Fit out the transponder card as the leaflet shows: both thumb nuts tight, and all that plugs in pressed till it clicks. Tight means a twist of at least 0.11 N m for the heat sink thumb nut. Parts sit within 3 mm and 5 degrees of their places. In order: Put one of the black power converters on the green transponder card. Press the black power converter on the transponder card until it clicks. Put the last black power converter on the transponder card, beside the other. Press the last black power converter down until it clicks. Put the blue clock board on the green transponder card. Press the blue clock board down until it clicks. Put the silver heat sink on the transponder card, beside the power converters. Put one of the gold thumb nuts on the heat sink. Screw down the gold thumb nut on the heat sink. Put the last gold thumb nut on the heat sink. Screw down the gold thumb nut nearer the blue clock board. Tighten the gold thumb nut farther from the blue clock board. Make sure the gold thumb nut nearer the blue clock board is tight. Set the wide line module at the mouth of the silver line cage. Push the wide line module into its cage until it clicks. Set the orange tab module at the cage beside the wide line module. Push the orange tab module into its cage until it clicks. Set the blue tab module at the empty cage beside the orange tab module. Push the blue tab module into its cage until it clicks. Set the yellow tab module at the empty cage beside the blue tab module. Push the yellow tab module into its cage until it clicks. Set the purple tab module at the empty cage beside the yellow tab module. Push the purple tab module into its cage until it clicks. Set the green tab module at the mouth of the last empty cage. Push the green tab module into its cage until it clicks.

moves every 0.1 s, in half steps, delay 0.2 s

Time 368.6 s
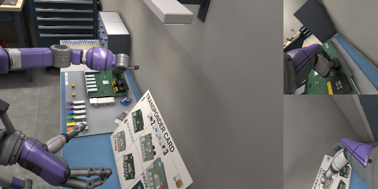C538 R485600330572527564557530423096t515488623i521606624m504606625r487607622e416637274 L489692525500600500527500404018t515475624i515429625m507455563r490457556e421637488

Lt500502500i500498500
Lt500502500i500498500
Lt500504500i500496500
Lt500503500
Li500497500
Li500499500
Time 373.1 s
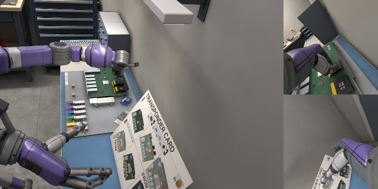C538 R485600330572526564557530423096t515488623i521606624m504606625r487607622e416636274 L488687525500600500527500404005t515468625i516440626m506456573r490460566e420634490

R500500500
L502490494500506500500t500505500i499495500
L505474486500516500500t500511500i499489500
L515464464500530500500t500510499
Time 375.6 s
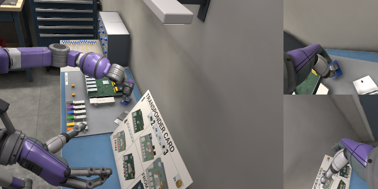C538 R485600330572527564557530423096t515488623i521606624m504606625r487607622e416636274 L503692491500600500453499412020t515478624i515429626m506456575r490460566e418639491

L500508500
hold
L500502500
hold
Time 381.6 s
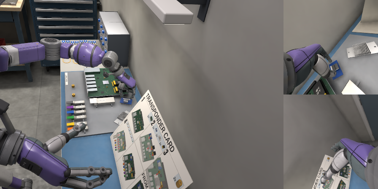C538 R485600330572527564557530423096t515488623i521606624m504606625r487607622e416636274 L502689490499600500401499514020t515478624i515429626m507457574r490460566e405637503

hold
hold
L501500498500486500500
L501498498501470498500
L498498499503452500500e500486503
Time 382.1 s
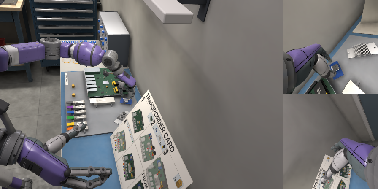C538 R485600330572527564557530423096t515488623i521606624m504606625r487607622e416636274 L502688490499600500401499510020t515478624i515429626m507457574r490460566e405636503

L498496499504436501500
L501494498504430501500
L501496498504430501500
L501496498503428502500
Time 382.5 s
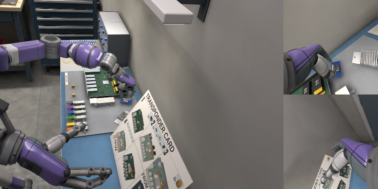C538 R485600330572527564557530423096t515488623i521606624m504606625r487607622e416636274 L502688490498600502405499468020t515478624i515429626m507457574r490460566e407634502

L501496498503428502500
L501494498503428502500e550494457
L501496498503432502500
L501496498502438504500
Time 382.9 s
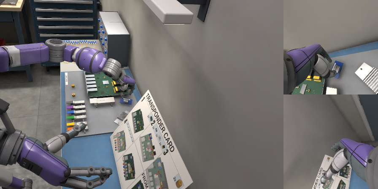C538 R485600330572527564557530423096t515488623i521606624m504606625r487607622e416636274 L502686490496600503436499423020t515478624i515429626m507457574r490460566e416634495

L500498497502444504500
L500498500502456504500
L500498500500466503500
L500498500500474503500
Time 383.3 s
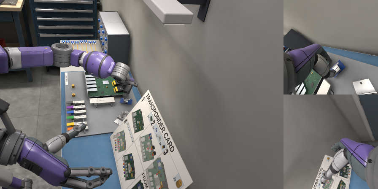C538 R485600330572527564557530423096t515488623i521606624m504606625r487607622e416636274 L502686490492600502472499404020t515478624i515429626m507457574r490460566e425634484

L500500500502484501500
L501500498500492500500
L500500500500498500500
hold
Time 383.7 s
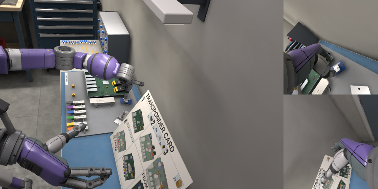C538 R485600330572527564557530423096t515488623i521606624m504606625r487607622e416636274 L502685490492600501486499401020t515478624i515429626m507457574r490460566e428634480

hold
hold
L498512499
L498524499
L500530497502502501500
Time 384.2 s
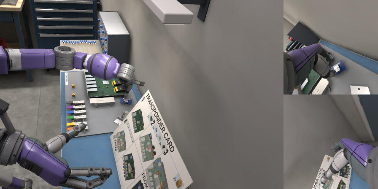C538 R485600330572527564557530423096t515488623i521606624m504606625r487607622e416636274 L502686490491600501485499401020t515478624i515429626m507457574r490460566e428634480

L501528498
L500526500
L499522502
L500514500
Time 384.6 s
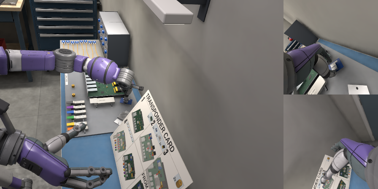C538 R485600330572527564557530423096t515488623i521606624m504606625r487607622e416636274 L502693490491600502485500401020t515478624i515429626m507457574r490460566e428638479

L500508500
hold
hold
hold
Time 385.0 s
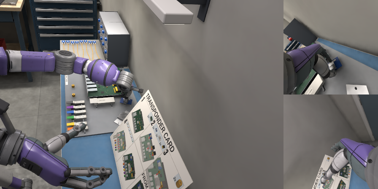C538 R485600330572527564557530423096t515488623i521606624m504606625r487607622e416636274 L501695490491600502485500401020t515478624i515429626m507457574r490460566e428639478

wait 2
Lt500496500i500505500
hold
Lt500496500i500506500
Lt500496500i500506500
hold
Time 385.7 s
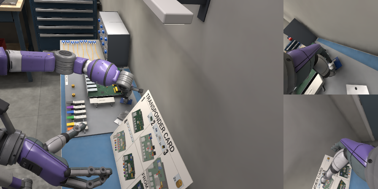C538 R485600330572527564557530423096t515488623i521606624m504606625r487607622e416636274 L501695490491600502485500401014t515474624i515434626m507457574r490460566e428639478

Lt500501500i500502499
Lt500495499i501508498r500500499
Lt501488497i502513496m500500497r500500497
Lt502482495i503516495
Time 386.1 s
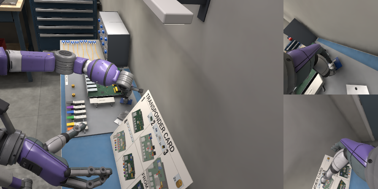C538 R485600330572527564557530423096t515488623i521606624m504606625r487607622e416636274 L501695490491600502485500401012t515474624i515436625m507457574r490460566e428639478

Lm500500497r500500497
L500490500t501482495i502516495m500500497r500500497
L500470500m500500497e499480509
L497444508500508500500m500500497r500500497e491466526
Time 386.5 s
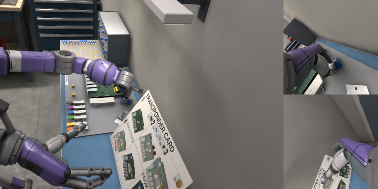C538 R485600330572527564557530423096t515488623i521606624m504606625r487607622e416636274 L501694490491600502485500401010t515472624i516437625m507456570r490460562e428638479

L492420521500522500500t502483495i503517494m500500497r500499497
L482424546500534500500
L472450574500540500500m500500497r500499498
L467476592500544500500
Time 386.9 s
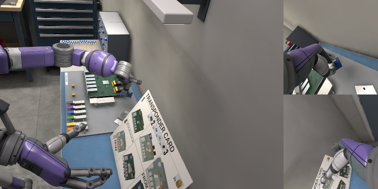C538 R485600330572526564557530424096t515488623i521606624m504606625r487607622e416636274 L500679495492600503470501405010t515472624i515437625m507456567r490459558e422631488

L463492597498544499500m500500497r500499498
L460498601499544502500e416492563
L461500603500544500500e421490552
L464500599500544500500m500499499r500499499
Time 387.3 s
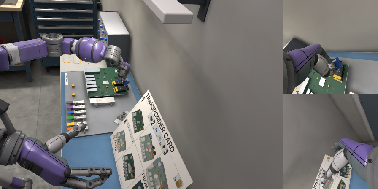C538 R485600330572527564557530424096t515488623i521606624m504606625r487607622e416637274 L492676516492600506440500420010t515472624i515437625m507456563r490458556e405629504

L462500598500544500500
L462502598500544500500
L461504600500544500500
L466508589501540498500
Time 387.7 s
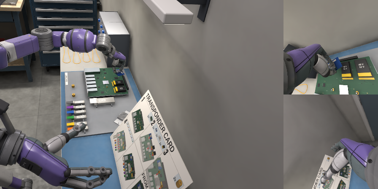C538 R485600330572526564557530424096t515488623i521606624m504606625r487607622e416637274 L484677538494600507417500444010t515472624i515437625m507455562r490457555e392629511

L472520578501536498500
L479530557500530500500
L488538531502524501500
L495536514502516501500
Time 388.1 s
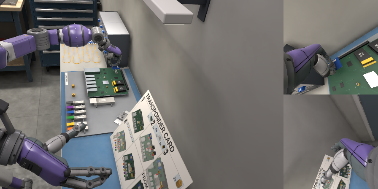C538 R485600330572527564557530423096t515488623i521606624m504606625r487607622e416636274 L478680554497600508405500467010t515472624i515437625m507455562r490457555e389631512

L497530505
L500518500
hold
hold
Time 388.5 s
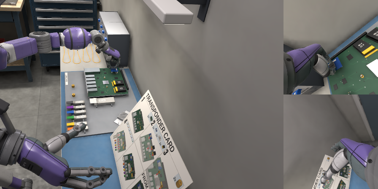C538 R485600330572527564557530423096t515488623i521606624m504606625r487607622e416636274 L477687556497600509403500474010t515472624i515437625m507455562r490457555e391634511

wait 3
L500502500500498500500
L499504502498496499500
L499504502
L500504500500498500500
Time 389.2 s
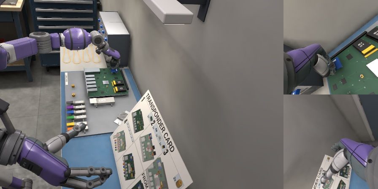C538 R485600330572527564557530423096t515488623i521606624m504606625r487607622e416636274 L477687556497600509404500473010t515472624i515437625m507455562r490457555e391634511

L500506500
L500510500
L500510500
L500506500
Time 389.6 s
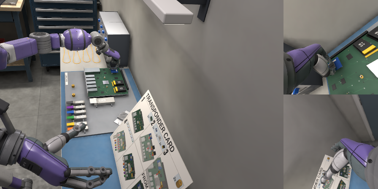C538 R485600330572527564557530423096t515488623i521606624m504606625r487607622e416636274 L477688557498600508404500472010t515472624i515437625m507455562r490457555e391634511

L500502500
Lt503483495i502516495
hold
hold
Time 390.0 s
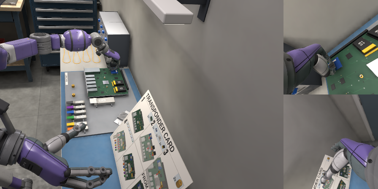C538 R485600330572527564557530423096t515488623i521606624m504606625r487607622e416636274 L477689556498600508404500472010t515472624i515437625m507455562r490457555e391635511

hold
Lt501491498i501509498
Lt499500500i500501500
Lt500501500i500499500
Lt500502500i500499500
Lt500502500i500498500
Lt500502500i500498500
Lt500506500i500493499m500501504r500502504
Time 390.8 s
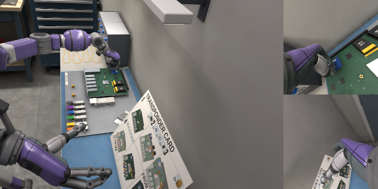C538 R485600330572527564557530423096t515488623i521606624m504606625r487607622e416636274 L477689556498600508404500472014t515474624i515435626m507455562r490457555e391635511

Lt500504500m500501506r500501505
Lt500502500m500500506r500501505
Lm499500506r500501506
L500498500m499500506r500501505
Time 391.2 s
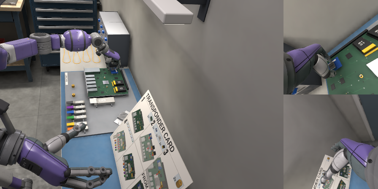C538 R485600330572527564557530423096t515488623i521606624m504606625r487607622e416636274 L477689556497600508404500472021t515478624i515428625m507456568r490458560e391635511

L500494500r500501504
L500486500
L500478500m500500501r500500501e498484503
L500476500r500500501
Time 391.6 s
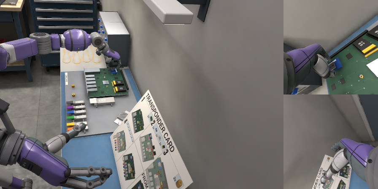C538 R485600330572527564557530423096t515488623i521606624m504606625r487607622e416636274 L477688556498600508404500472021t515478624i515427625m506456573r490460565e391634511

L500480500m500500501
L500488500
hold
L500498500
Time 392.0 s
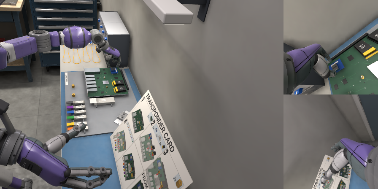C538 R485600330572527564557530423096t515488623i521606624m504606625r487607622e416636274 L477684556498600509404500472021t515478624i515427625m506457574r490460566e391632511

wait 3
Lt504498500i500497501m500500501
Lt529484498i500483500m500499514r500501507
Lt548464485i503457492m498471546r498492533
Lt547446468i506438475m497418544r495450553
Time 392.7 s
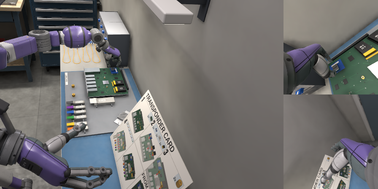C538 R485600330572527564557530423096t515488623i521606624m504606625r487607622e416636274 L477683556498600509404500472021t518477624i515425626m506457575r490460566e391632511

Lt520439457i510452476m499399514r492406531
Lt492449461i509474481m501423486r492406497
Lt484470478i506491491m501467482r498443477
Lt493491492i501499500m500493494
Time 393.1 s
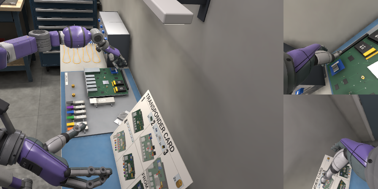C538 R485600330572527564557530423096t515488623i521606624m504606625r487607622e416636274 L477683556498600508404500472035t571416588i523363604m504369619r483391620e391632511

Lt497507506i494521518m499520512r502504503
Lt495522513i491555529m499567515r503544521
Lt484535513i492581523m501596483r506588504
Lt472543503i497570507m503578457r506589465
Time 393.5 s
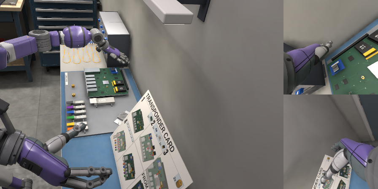C538 R485600330572527564557530423096t515488623i521606624m504606625r487607622e416636274 L477683556498600508404500472019t557401579i522370611m504365616r483362604e391632511

Lt472537495i501543497m502537457r505556450
Li501514497m501508479
Lt491510497i500502499m500502493
Lt492505497m500500495r500500494
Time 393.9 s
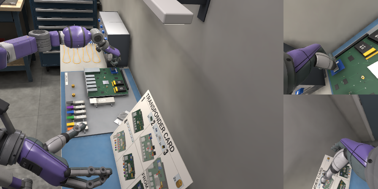C538 R485600330572527564557530423096t515488623i521606624m504606625r487607622e416636274 L477683556498600509404500472000t531447585i518453624m506456581r490460575e391632511

L502506501t495502497
L503514502t498501497
L504520501t499500497
L503518500i500498501
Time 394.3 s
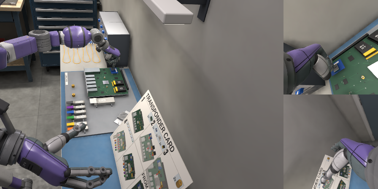C538 R485600330572527564557530423096t515488623i521606624m504606625r487607622e416636274 L477684557497600508404500472000t522457583i518454624m506457575r490460567e391632511

L500516500i500498501
L499518502t500499499
L497526500i499497501
L497530500
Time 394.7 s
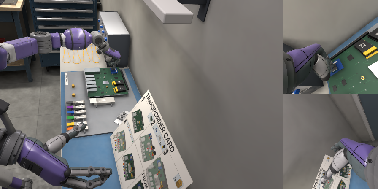C538 R485600330572526564557530423096t515488623i521606624m504606625r487607622e416636274 L478687557498600509404501472000t521457581i518455624m506456574r490460566e392633510

L497534500i499495502
L496536499
L496538499
hold
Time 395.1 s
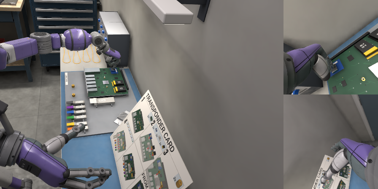C538 R484600330572526564557531424096t515488623i521606624m504606625r487607622e416637274 L479688557500600509404502472000t521457581i518457623m506456574r490460566e392634510

L496532499
L494520498
L496504499i498492503
L497488500i498492502
L497478500i498491503
